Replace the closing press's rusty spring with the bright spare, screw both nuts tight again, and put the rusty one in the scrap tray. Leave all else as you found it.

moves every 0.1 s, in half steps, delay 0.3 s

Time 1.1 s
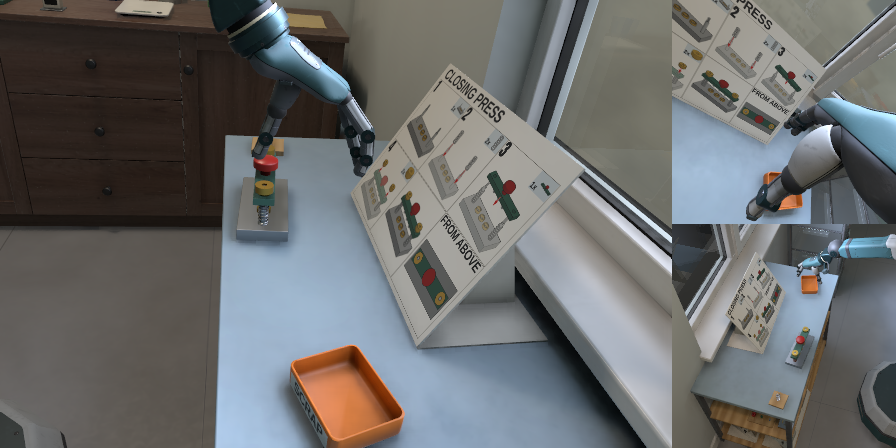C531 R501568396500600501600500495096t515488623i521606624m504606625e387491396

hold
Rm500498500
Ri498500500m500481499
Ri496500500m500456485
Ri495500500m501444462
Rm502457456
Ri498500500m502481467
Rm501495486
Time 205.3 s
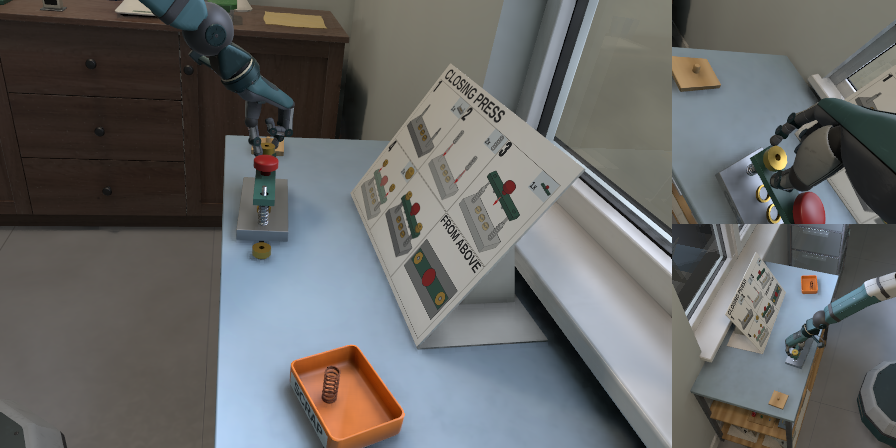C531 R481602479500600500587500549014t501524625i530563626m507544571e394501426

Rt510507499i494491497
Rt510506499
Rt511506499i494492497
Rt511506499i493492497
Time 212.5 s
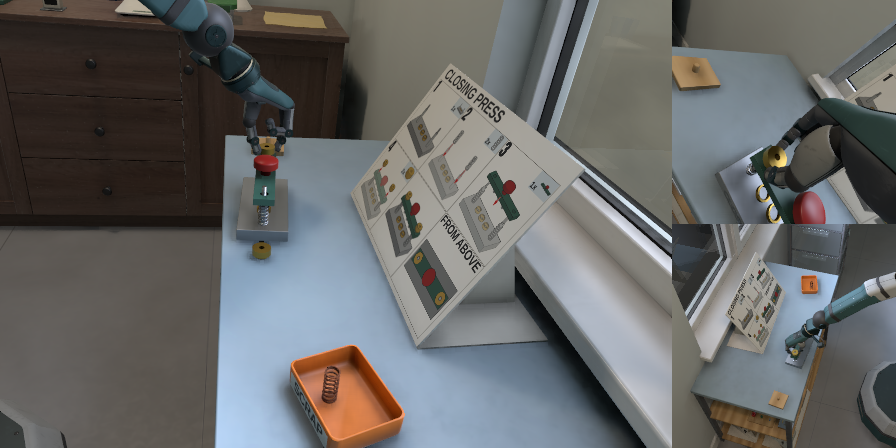C531 R481602479500600500587500549016t514524624i516565625m507544571e394501426

Rt485505500i515496500
Rt485508500i514493500
Rt491509500i507492500
Rt501510500i500490499
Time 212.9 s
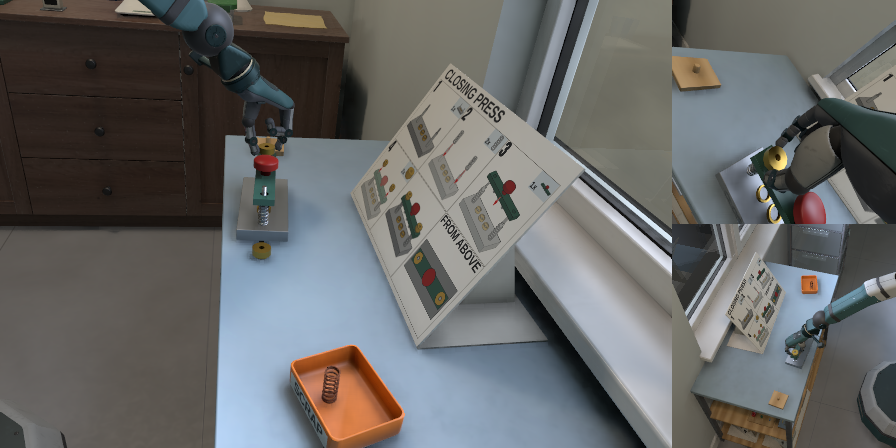C531 R481602479500600500587500549020t509521624i522567626m507544571e394501426

Rt508512499i494488497
Rt510511498i493488496
Rt510506499i494491497
Ri494492497
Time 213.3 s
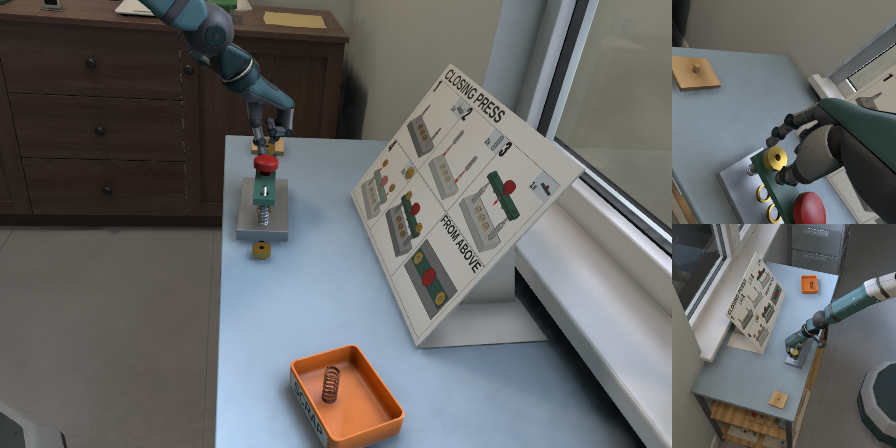C531 R481602479500600500587500549005t499531625i531558625m507544571e394501426

Rt511506499i493492496
Rt512507498i493492496
Rt512508498i492492496
Rt513509497i493491496
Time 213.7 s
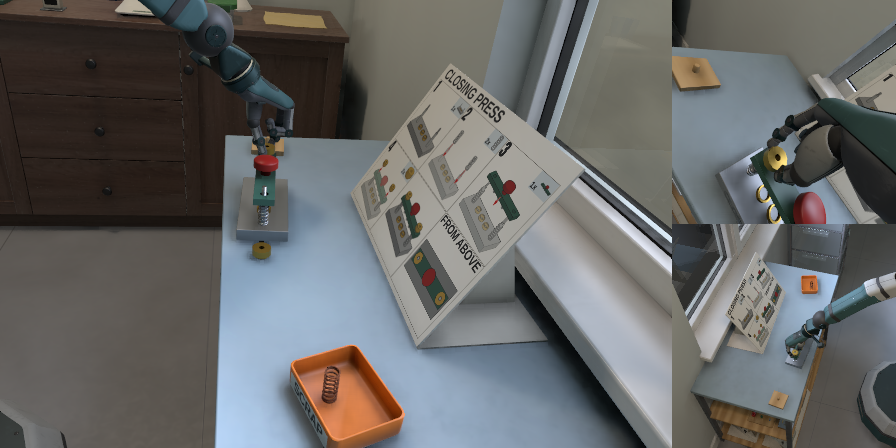C531 R481602479500600500587500549006t502530624i529558626m507544571e394501426

Rt512510497i493491496
Rt511511497
hold
Rt503498500i498502500
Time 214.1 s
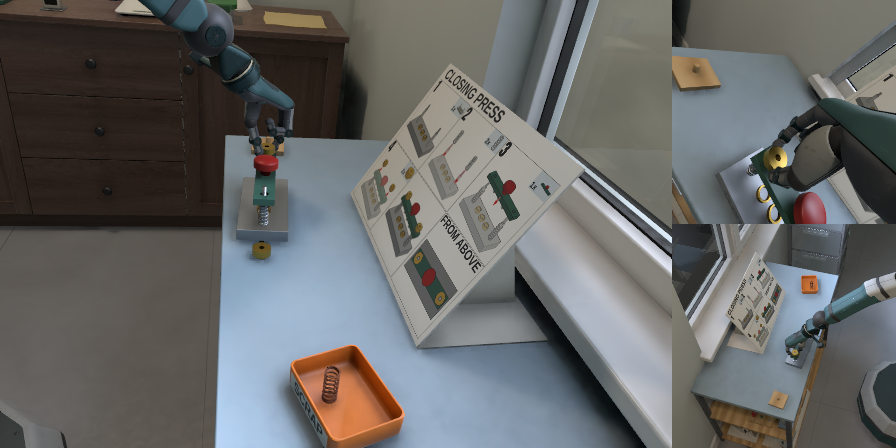C531 R481602479500600500587500549013t509526624i521562626m507544571e394501426

Rt502496500i499505500
Rt500496500i501505500
Rt493498500i507502500
Rt487503500i513497500
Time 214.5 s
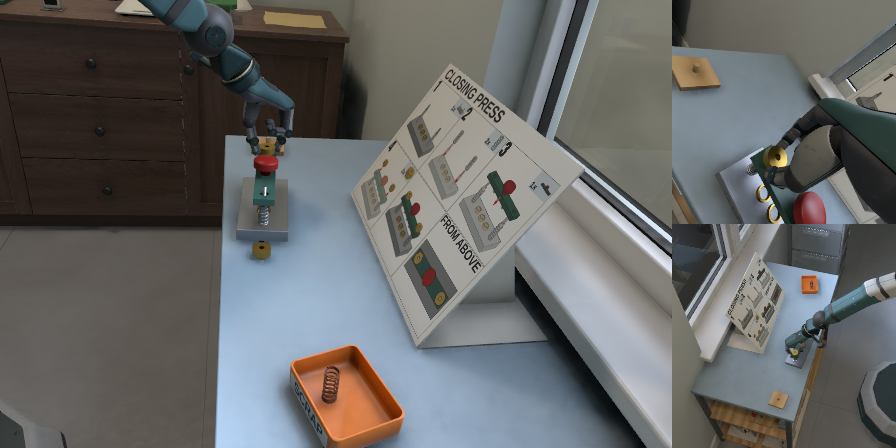C531 R481602479500600500587500549016t514523624i516565625m507544571e394501426

Rt484507500i515493500
Rt488509500i510492500
Rt497510500i502491499
Rt505511500i495489498
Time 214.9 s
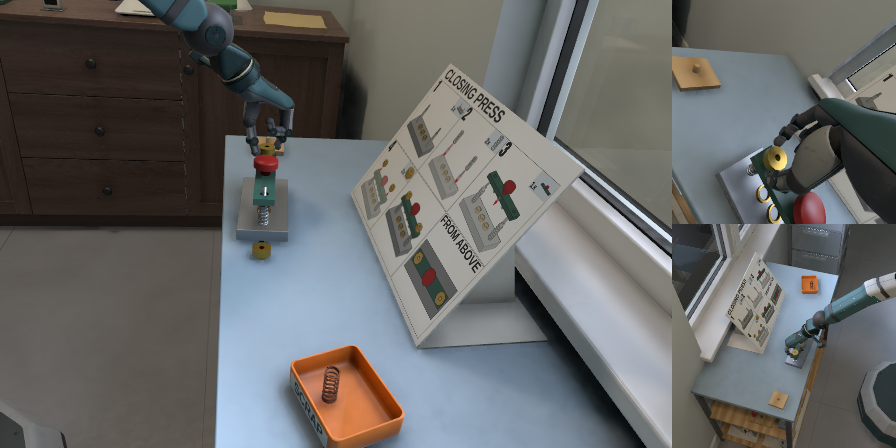C531 R481602479500600500587500549018t506522624i525566625m507544571e394501426

Rt510512499i493488497
Rt510507499i494491497
Rt510506499
Rt511506499i494492496
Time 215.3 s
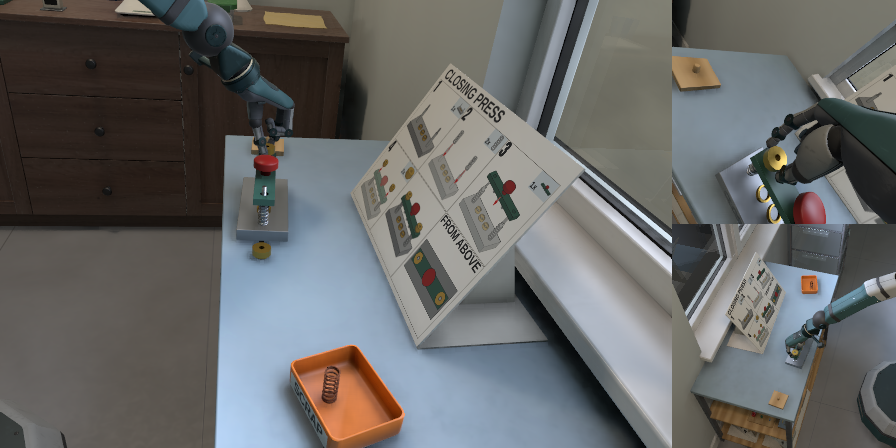C531 R481602479500600500587500549004t500531625i530558625m507544571e394501426

Rt511507498i493492496
Rt512507498i492492496
Rt512508498i492492497
Rt512509497i493491496
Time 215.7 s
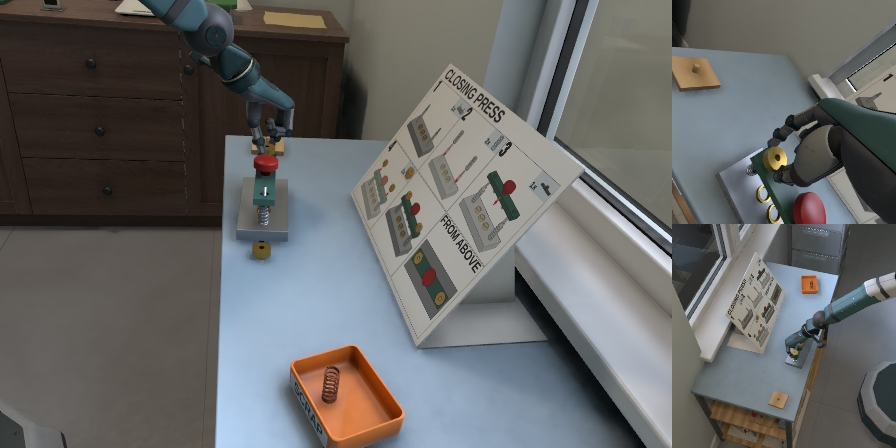C531 R481602479500600500587500549007t503530624i528559625m507544571e394501426

Rt512511497i495490496
hold
Rt504499500i497501500
Rt502496500i499504500
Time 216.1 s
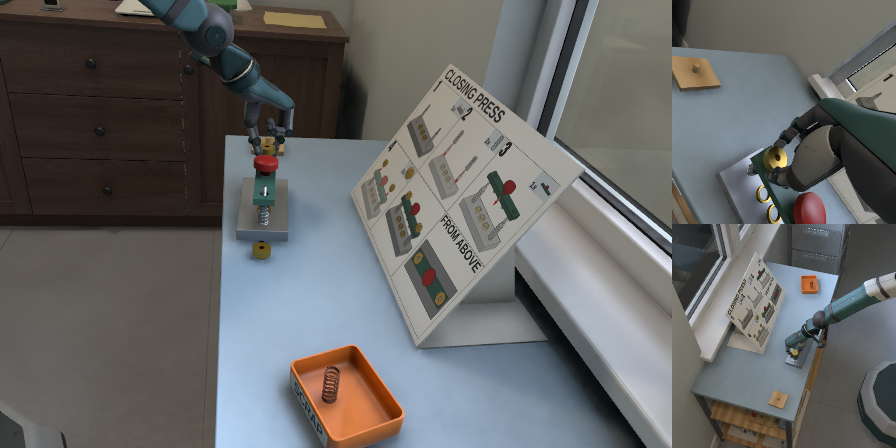C531 R481602479500600500587500549013t510525624i519563625m507544571e394501426

Rt501496500i500505500
Rt496497500i505503500
Rt489501500i511499500
Rt484505500i515494500
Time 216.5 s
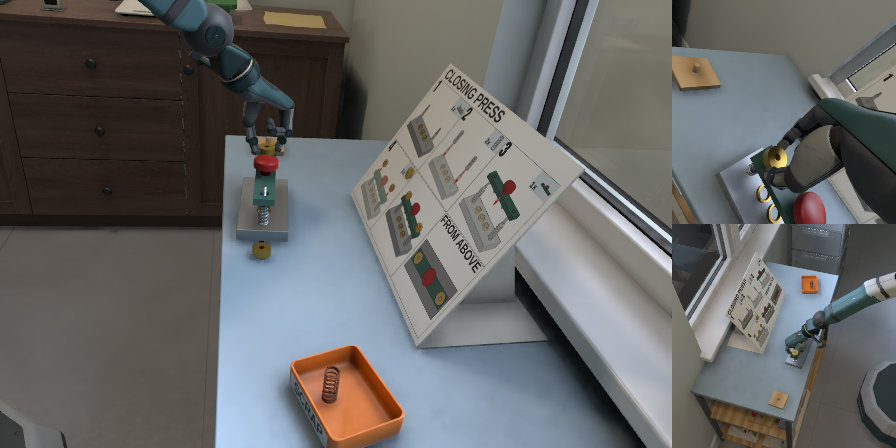C531 R481602479500600500587500549017t515522624i515566625m507544571e394501426

Rt486508500i513492500
Rt494509500i506492500
Rt503511499i498490498
Rt509513499i493488497
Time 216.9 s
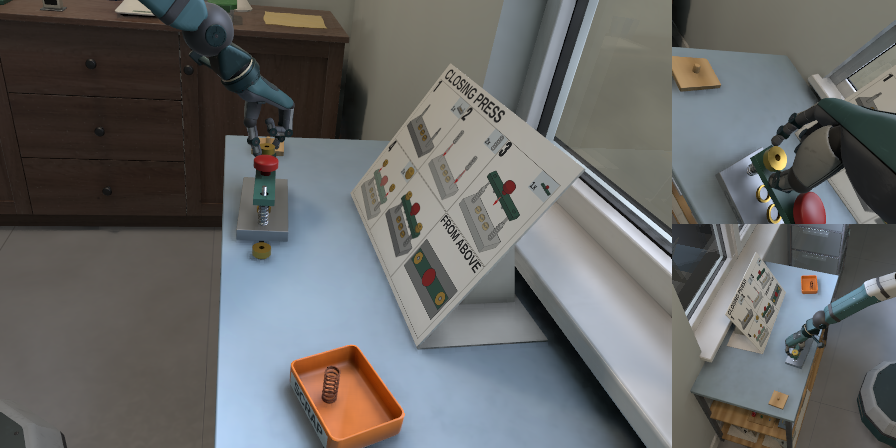C531 R481602479500600500587500549016t502523624i528565625m507544571e394501426

Rt510508500i493490497
R500500500
Rt510506499i493492496
Rt511507498i493492496
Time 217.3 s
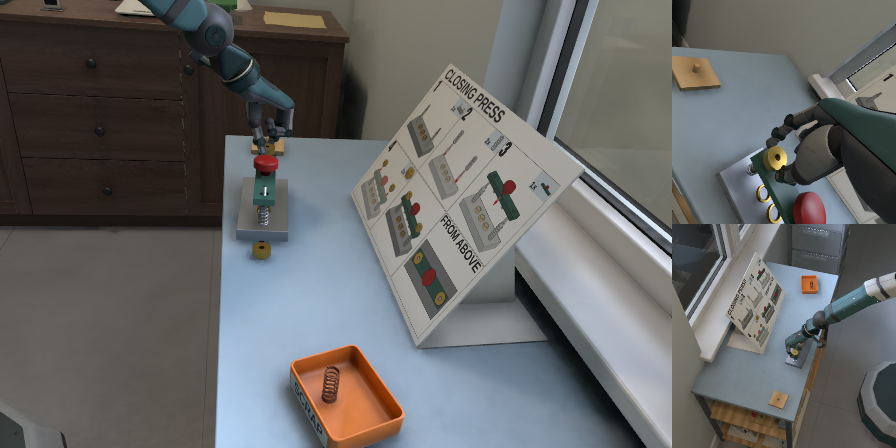C531 R481602479500600500587500549004t500531624i531557625m507544571e394501426

Rt512507498i493492496
Rt512508497i493491496
Rt512510497i493491496
Rt511511497i494490496
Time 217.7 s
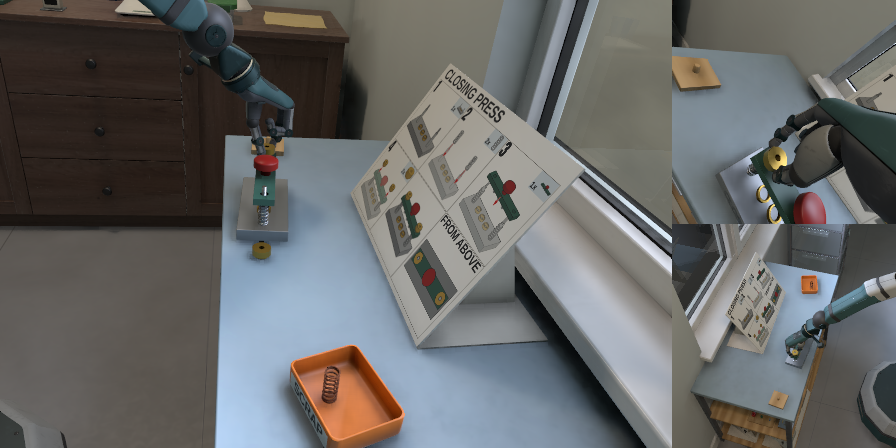C531 R481602479500600500587500549009t504528624i526560625m507544571e394501426

Rt510512497i496489496
Rt504500500i496500500
Rt502497500i498503500
Rt501496500i499505500
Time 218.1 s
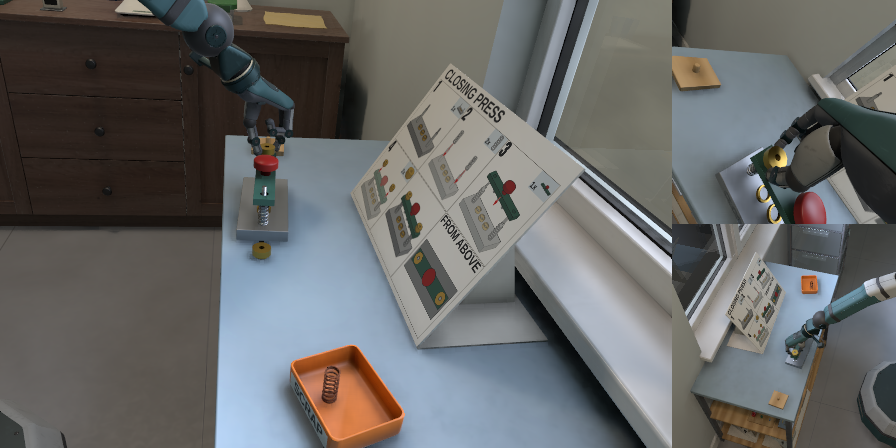C531 R481603479500600500587500549014t512525624i518563625m507544571e394501426

Rt498497500i502503500
Rt492499500i509501500
Rt486504500i514496500
Rt485507500i515493500
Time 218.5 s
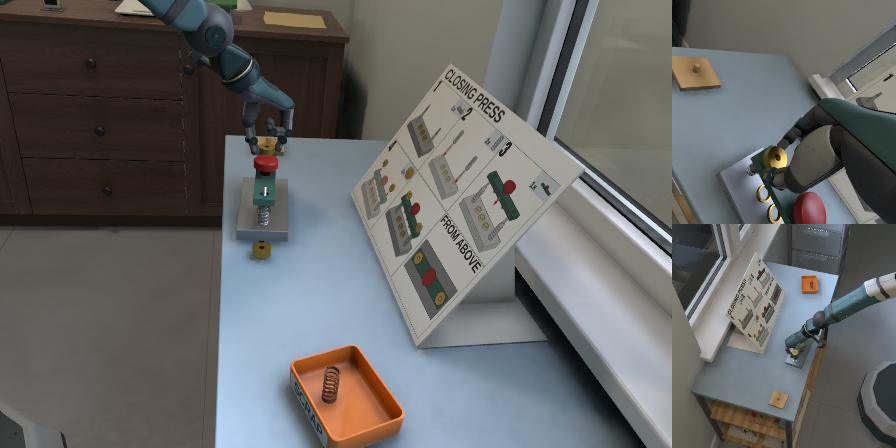C531 R481602479500600500587500549019t515522624i515567625m507544571e394501426

Rt490509500i509492500
Rt499510500i501491499
Rt506512499i494488497
Rt509512498i492488496
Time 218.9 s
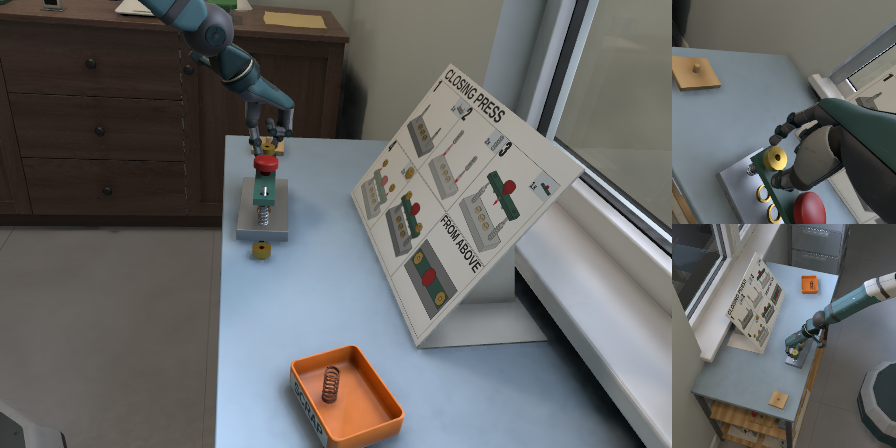C531 R481602479500600500587500549014t500525625i531563626m507544571e394501426

Rt510507499i494491497
Rt511506500i494491497
Rt512506499i494492496
Rt512507498i493492496
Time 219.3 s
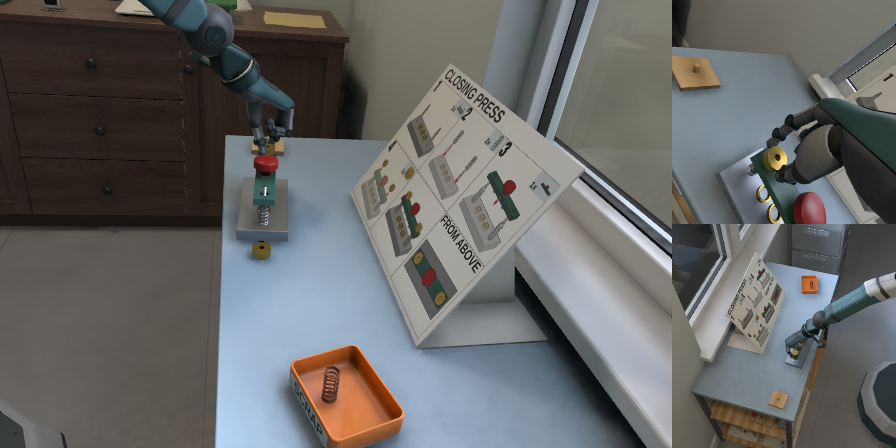C531 R481602479500600500587500549004t500532624i530558625m507544571e394501426

Rt513508498i493492496
Rt513509498i493491497
Rt512510497i493490496
Rt511511497i494489496
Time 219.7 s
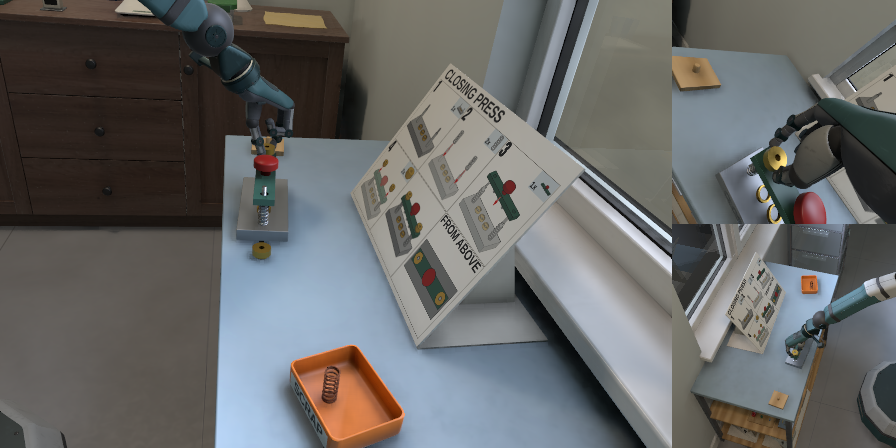C531 R481603479500600500587500549009t504528624i526561625m507544571e394501426

Rt510512497
Rt504498500i498501500
Rt502496500i500505500
Rt500496500
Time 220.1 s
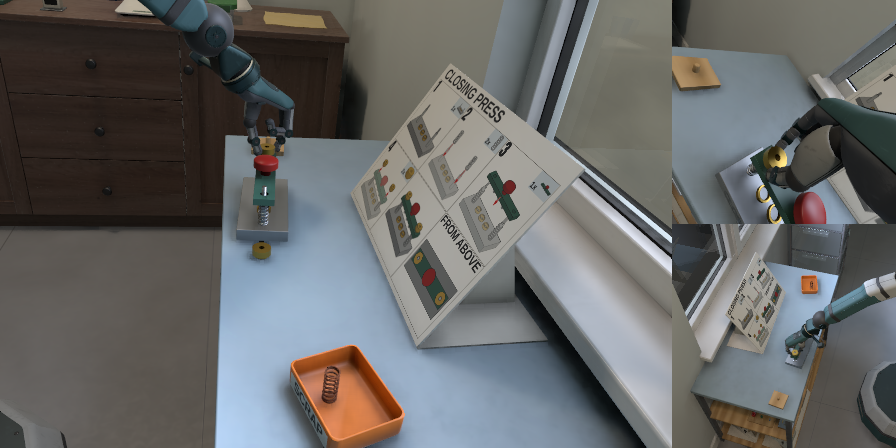C531 R481603479500600500587500549014t512525624i516563625m507544571e394501426

Rt495498500i506502500
Rt488502500i512498500
Rt484506500i516494500
Rt487508500i512492500
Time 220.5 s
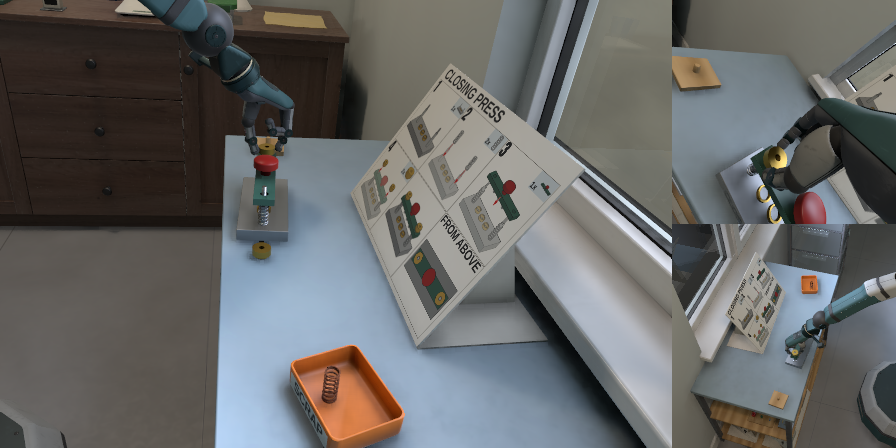C531 R481602479500600500587500549020t515521624i516568625m507544571e394501426

Rt495509499i504491499
Rt504511499i496489498
Rt509512499i493488497
Rt510507500
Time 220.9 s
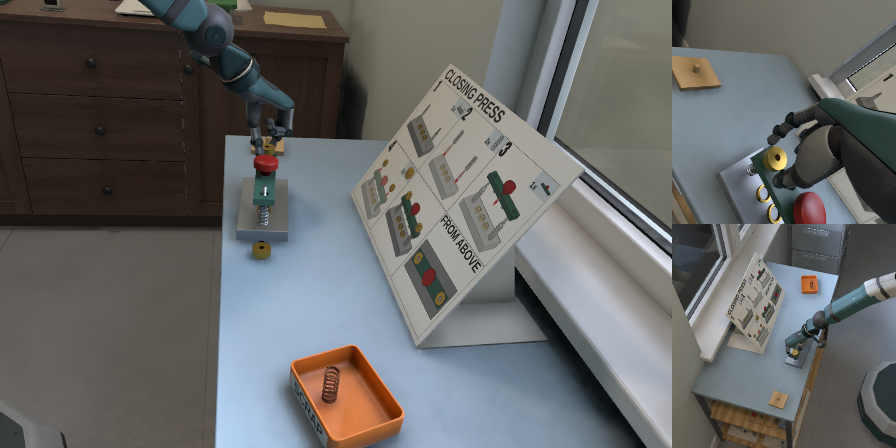C531 R481602479500600500587500549011t499526625i532562626m507544571e394501426

Rt510507500i494491497
Rt510507499i493492496
Rt511507498i493492496
Rt512507498i492492496
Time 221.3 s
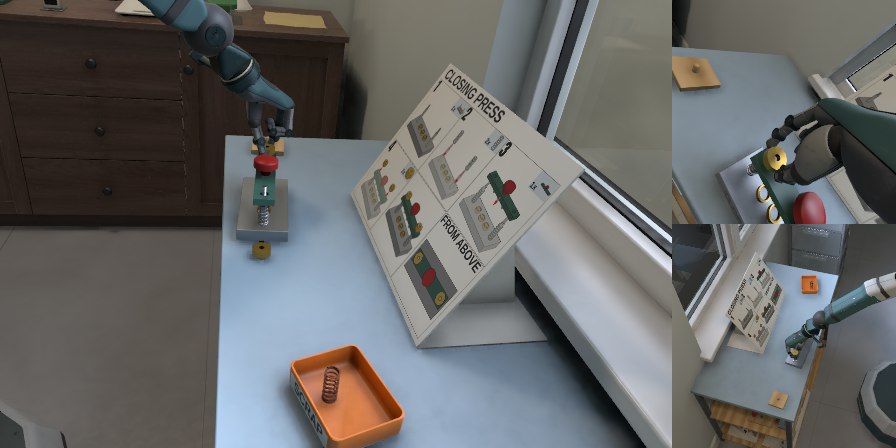C531 R481602479500600500587500549005t501531624i530557626m507544571e394501426

Rt513508498i493492496
Rt513510497i493491496
Rt512511497i494490496
Rt510512497
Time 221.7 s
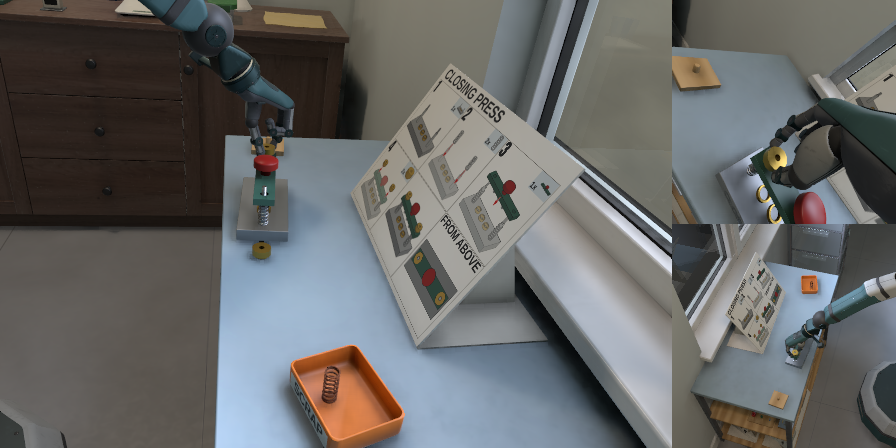C531 R481602479500600500587500549011t505527624i524561626m507544571e394501426

Rt505499500i497500500
Rt503497500i499503500
Rt501496500i499504500
R500500500t497497500i503503500
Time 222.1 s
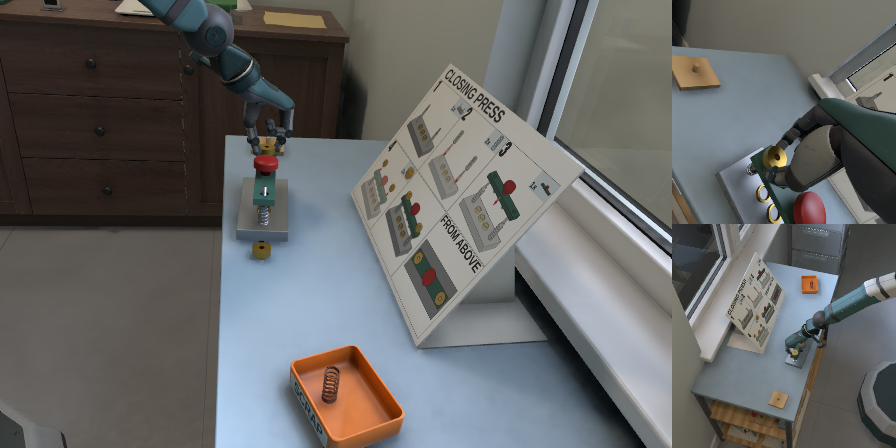C531 R481603479500600500587500549014t514525624i516564625m507544571e394501426

Rt490500500i509500500
Rt485505500i515496500
Rt485508500i514493500
Rt492509499i508492499
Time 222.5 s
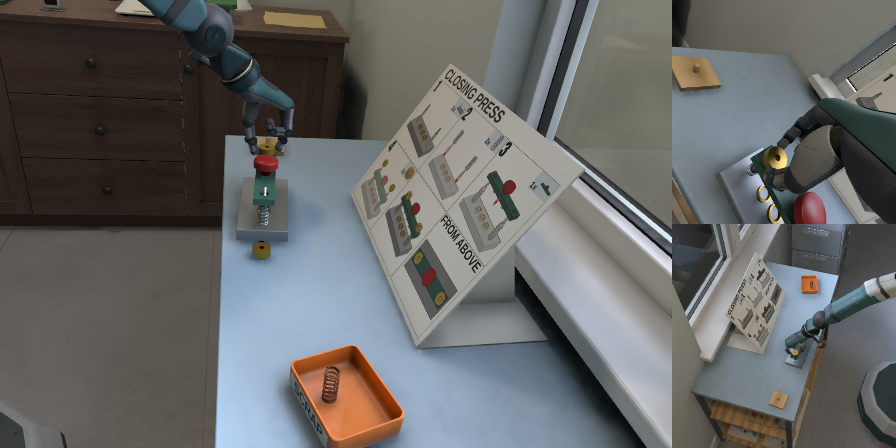C531 R481602479500600500587500549020t511521624i519568626m507544571e394501426

Rt501510499i499490498
Rt508512499i494488497
Rt509511499i493488497
Rt510507500i494491498
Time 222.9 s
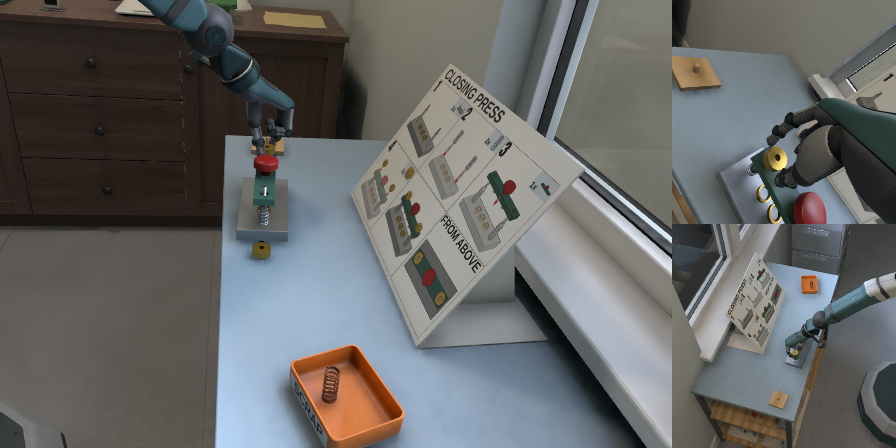C531 R481602479500600500587500549009t498528624i532560625m507544571e394501426

Ri494492497
Rt511506499i493492496
Rt512507498i493492496
Rt513508498i493492496
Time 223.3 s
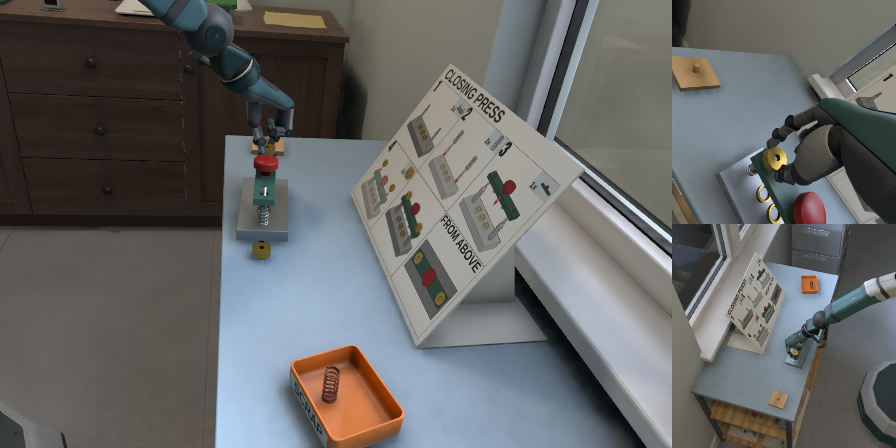C531 R481602479500600500587500549005t501531624i529558626m507544571e394501426

Rt513509497i493491496
Rt513510497i494490496
Ri495489496
Rt509513497i497489497
